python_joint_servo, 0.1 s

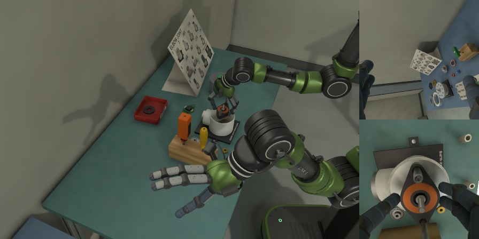R joints 6 1 100 -13 -66 -159, 520 -283 944, -5 2 -100, -91 42 5, 56, tips 0 -36 144, 12 36 146, -12 37 147. L joints 15 30 111 0 -109 0, 717 391 1312, 92 25 -32, -31 -8 -95, 126, tips 0 75 145, 12 -74 147, -12 -74 147. Torso joints 777. Base. Camera 696 751 1888, 1 -72 -70, -100 -1 0
right.servo_j([0.096, 0.010, 1.749, -0.223, -1.145, -2.782])
right.gripper.move(0.056)
right.move_thumb(0.000, -0.036, 0.144)
right.move_index(0.012, 0.036, 0.146)
right.move_middle(-0.012, 0.037, 0.147)
left.servo_j([0.262, 0.518, 1.930, 0.001, -1.895, 0.001])
left.gripper.move(0.126)
left.move_thumb(0.000, 0.075, 0.145)
left.move_index(0.012, -0.074, 0.147)
left.move_middle(-0.012, -0.074, 0.147)
torso.move(0.777)
base.move(0.000, 0.000, 0.000)

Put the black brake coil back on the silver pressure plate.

right.gripper.move(0.062)
right.move_thumb(0.000, -0.040, 0.145)
right.move_index(0.012, 0.039, 0.146)
right.move_middle(-0.012, 0.039, 0.147)
